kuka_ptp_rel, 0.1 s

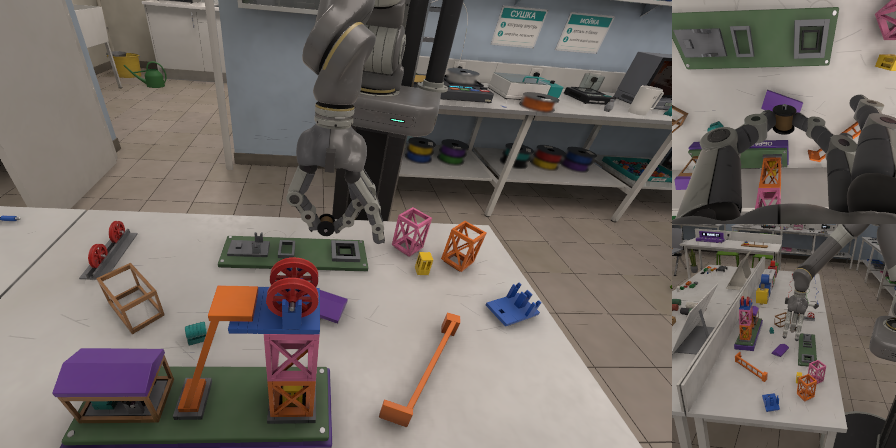R joints 2 24 5 118 -11 38 -111, 547 31 167, 9 3 -100, -25 97 1, 19, tips 0 -22 176, 30 94 176, 0 20 178, -30 94 176. Torso joints 785. Camera 1021 162 521, -79 -19 -59, -29 95 8

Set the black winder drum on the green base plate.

PTP_REL {A1 3.73, A2 -0.27, A3 0.43, A4 1.24, A5 0.80, A6 -1.39, A7 -3.90}
GRIP(3.6)
